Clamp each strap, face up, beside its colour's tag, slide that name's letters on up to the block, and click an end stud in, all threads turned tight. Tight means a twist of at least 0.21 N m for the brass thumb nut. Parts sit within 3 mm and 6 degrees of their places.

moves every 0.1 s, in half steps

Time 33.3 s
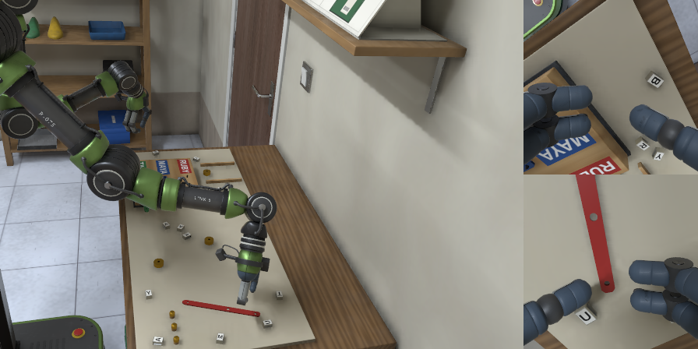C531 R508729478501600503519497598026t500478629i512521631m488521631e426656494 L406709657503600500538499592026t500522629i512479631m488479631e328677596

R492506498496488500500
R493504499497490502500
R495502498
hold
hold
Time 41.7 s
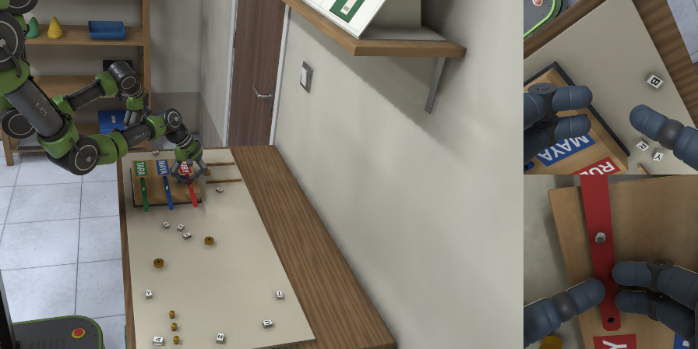C531 R456729608500600500403500474006t500487629i512510631m488510631e390666532 L406709658503600499538499592026t500522629i512479631m488479631e328677596

R499506498
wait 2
Rt500506497i500496498m500495497
Rt500502499i500498499m500498499
Rt500499500i500501500m500501500
Rt500498500i500502500m500502500
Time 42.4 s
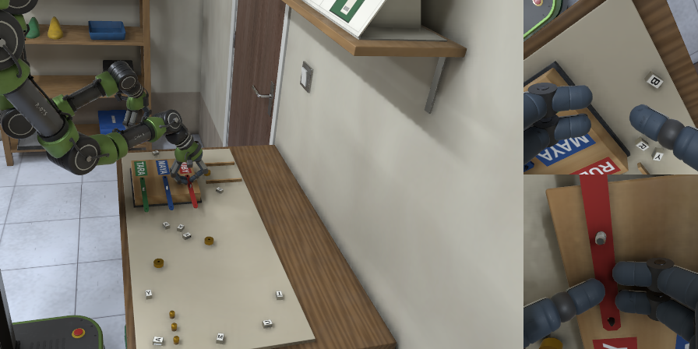C531 R456730608500600500403501474006t500487629i512510631m488510631e391666532 L406709658503600499538499592026t500522629i512479631m488479631e328677596

Rt500496500i500504500m500504500
Rt500495500i500505500m500505500
Rt500492500i500509500m500510500
Rt500494501i500508500m500508500
hold
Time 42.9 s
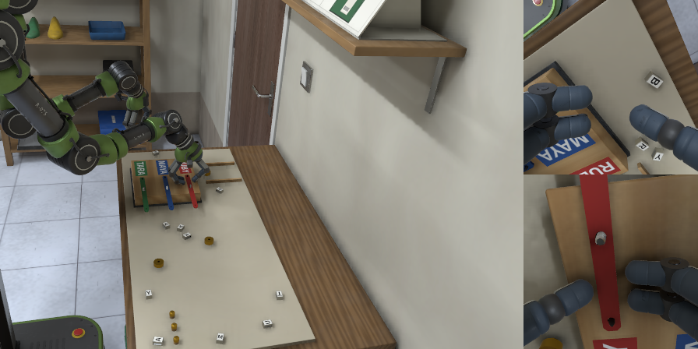C531 R456730608500600500403500474024t500479629i512519631m488520631e391666532 L406709658503600499538499592026t500522629i512479631m488479631e328677596

hold
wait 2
R499494498
R498476497
R498454497
R498442497
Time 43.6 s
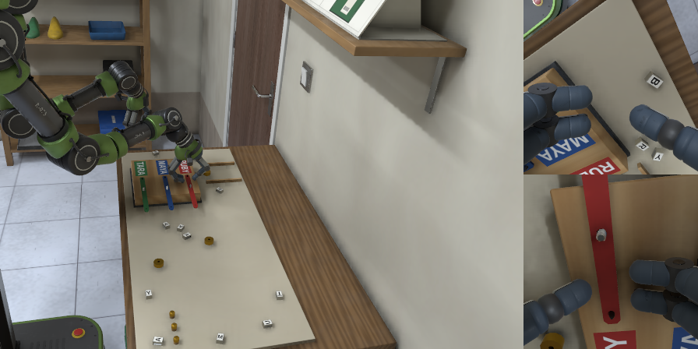C531 R456727608500600500403501474026t500478630i512521631m488521631e390666532 L406709658503600499538499592026t500522629i512479631m488479631e328677596

R499444498
R499462498
R499480498
hold
hold
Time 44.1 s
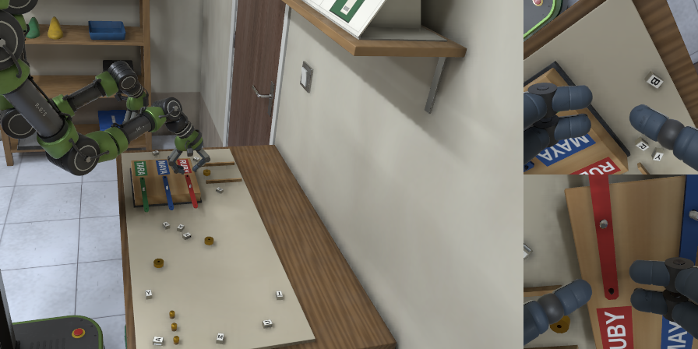C531 R456720608500600500403501474026t500478630i512521631m488521631e390666532 L406709658503600499538499592026t500522629i512479631m488479631e328677596

hold
Rt500498502i500502502m500502502
Rt500486511i500513510m500513510
Rt500467517i500532517m500532517
Rt500456514i500541514m500541514
Rt500463505i500535506m500535506
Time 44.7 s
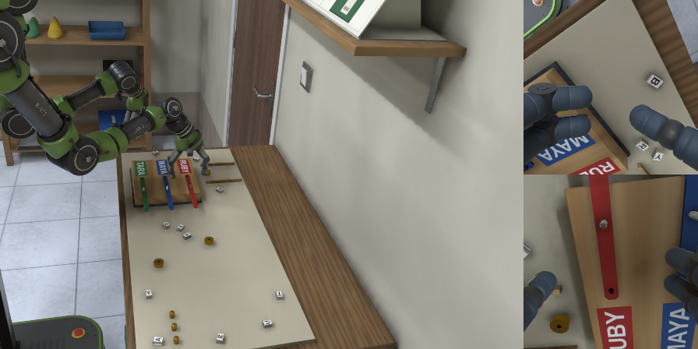C531 R456720608500600500403500474099t500440648i512556648m488557649e390666532 L406709658503600499538499592026t500522629i512479631m488479631e328677596

Ri500520500m500520500
Rt500490498i500513498m500512498
hold
Ri500504499
R501498493500510500500t500509500i500491500m500492500
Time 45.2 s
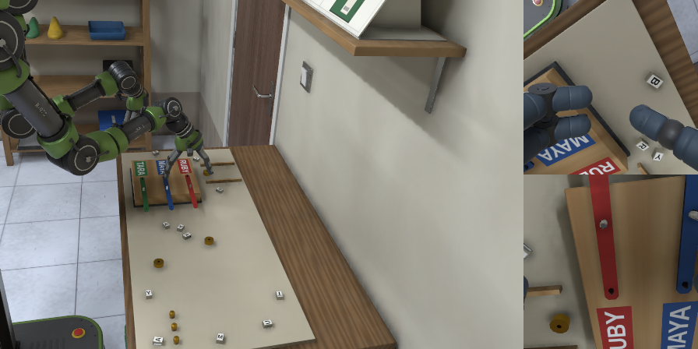C531 R456720608500600500403500474126t500425645i512573647m488573647e390666532 L406709658503600499538499592026t500522629i512479631m488479631e328677596

R504498482500528500500t500512500i500488500m500489500
R508498466500556500500t500511500i500489500m500489500
R514498451500584500500t500511499i500490499m500490499
R517498440500606500500t500511499i500489499m500490499
R521498435500618500500t500511500i500489500m500490500
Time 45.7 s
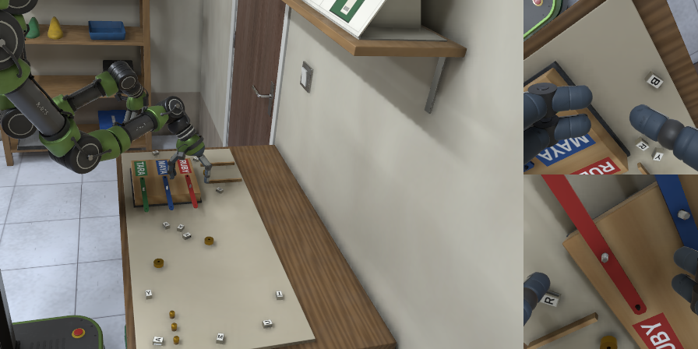C531 R458720600500600501403500526093t500445645i512554646m488554647e392665533 L406709658503600499538499592026t500522629i512479631m488479631e328677596

R522498433500622500500t500512500i500488500m500489500
R522498433500622500500t500513500i500487500m500488500
R519498432509618495500t500512500i500488500m500489500
R519498435523614485500t500512500i500488500m500488500
R514498435540608473500t500512500i500488500m500488500
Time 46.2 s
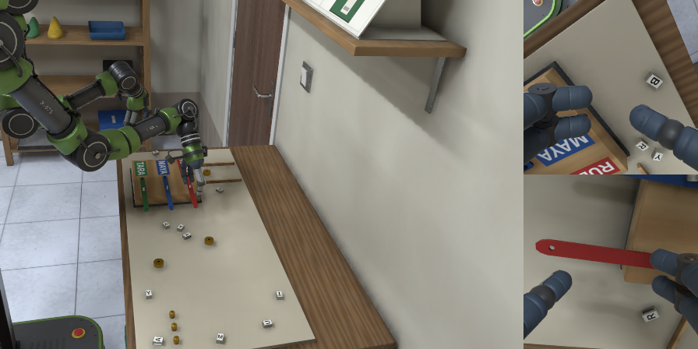C531 R463720587507599507458496591058t500462645i512537647m488538647e397663533 L406709658503600499538500592026t500522629i512479631m488479631e328677596

R512500436551602469500t500512500i500488500m500488500
R511500434558602472500t500501500i500499500m500499500
R514500435558604481500t500506499i500495499m500495499
R518500433554608495500t500501500i500499500m500498500
R520498434551608509500t500506499i500495499m500495499
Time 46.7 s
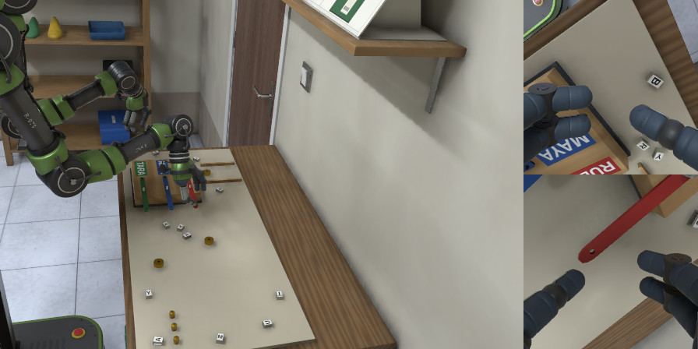C531 R467720574537589529528460587041t500471645i512528646m488529647e388672517 L406709657503600499538499592026t500522629i512479631m488479631e328677596

R522498433547610519500t500502500i500498500m500497500
R522498433547610527500t500503500i500498500
R521500431546610529500t500507498i500495499m500494499
R518500430546610529500t500501500i500499500m500499500
R519500432544610530500t500498501
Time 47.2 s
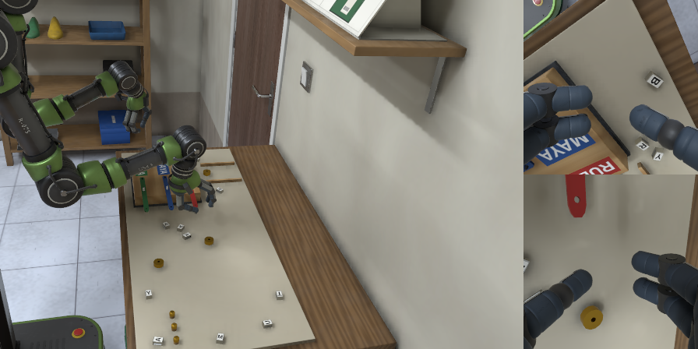C531 R472720560543586526585451522032t500476644i512525646m488525646e388674508 L406709658503600499538499592026t500522629i512479631m488479631e328677596

R520502436540610535500i500502501
R519504444532608542500
R518508451522606552500
R517514461508602560500
R515520469495596569500
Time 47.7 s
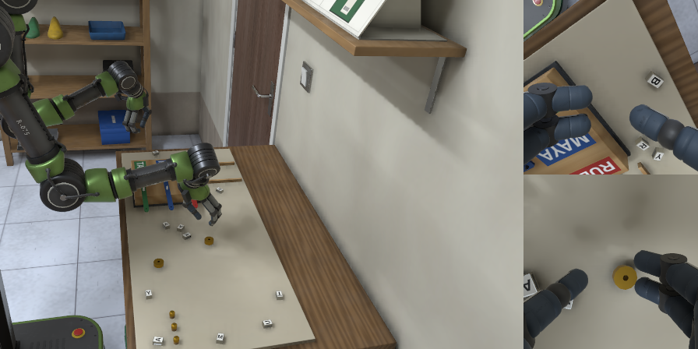C531 R476722548527596512582484445036t500473646i512526647m488526646e393673504 L406709657503600499538499592026t500522629i512479631m488479631e328677596

R512520480488582564500
R505520488487564551500
R501514493490542531500
R498508497494522515500
hold
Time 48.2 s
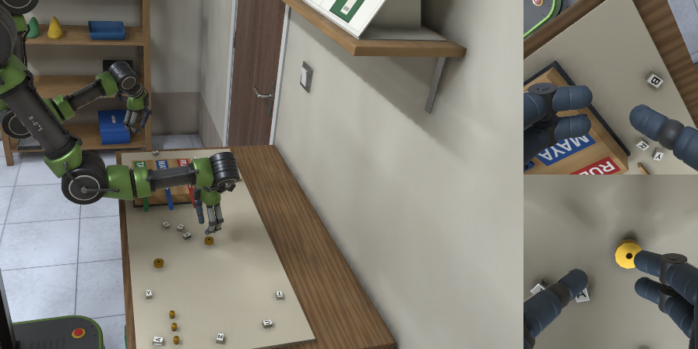C531 R477726546500600500558500419036t500473646i512526647m488526646e404668506 L406709657503600499538499592026t500522629i512479631m488479631e328677596

hold
hold
hold
hold
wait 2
R496498500
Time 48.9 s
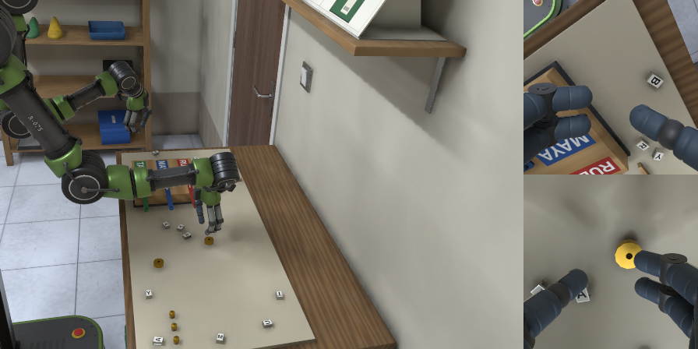C531 R477726546500600500558500419036t500473646i512526647m488526646e404668506 L406709657503600499538499592026t500522629i512479631m488479631e328677596

hold
R498500501
hold
hold
hold
